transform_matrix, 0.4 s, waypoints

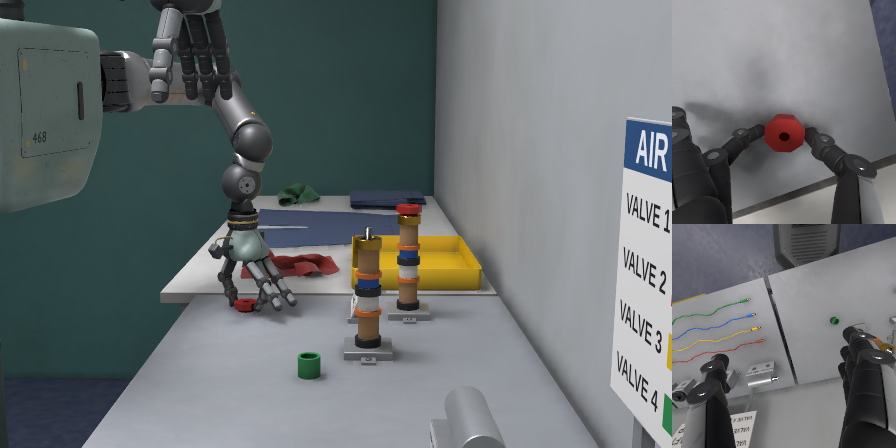R 433 -218 438, 0 0 -100, 0 100 0, 126, tips 0 -75 145, 23 74 147, 0 74 147, -23 74 147. L 314 337 20, 1 1 -100, -91 41 -1, 44, tips 0 32 145, 23 -103 129, 0 -29 147, -23 -100 131. Base. Camera 800 -1115 445, -20 96 -18, 98 21 0
right matrix: -1.000 0.001 -0.002 0.433 0.001 1.000 -0.001 -0.218 0.002 -0.001 -1.000 0.438; gripper: 0.126; thumb: 0.000 -0.075 0.145; index: 0.023 0.074 0.147; middle: 0.000 0.074 0.147; ring: -0.023 0.074 0.147
left matrix: -0.412 -0.911 0.009 0.314 -0.911 0.412 0.006 0.337 -0.009 -0.006 -1.000 0.020; gripper: 0.044; thumb: 0.000 0.032 0.145; index: 0.023 -0.103 0.129; middle: 0.000 -0.029 0.147; ring: -0.023 -0.100 0.131
base: 0.000 0.000 0.000

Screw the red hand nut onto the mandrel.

right matrix: -1.000 0.000 -0.001 0.433 0.000 1.000 0.000 -0.218 0.001 0.000 -1.000 0.438
left matrix: -0.412 -0.911 0.010 0.314 -0.911 0.413 0.006 0.337 -0.010 -0.006 -1.000 0.020; gripper: 0.024; thumb: 0.000 0.019 0.142; index: 0.023 -0.097 0.134; middle: 0.000 -0.009 0.141; ring: -0.023 -0.097 0.134
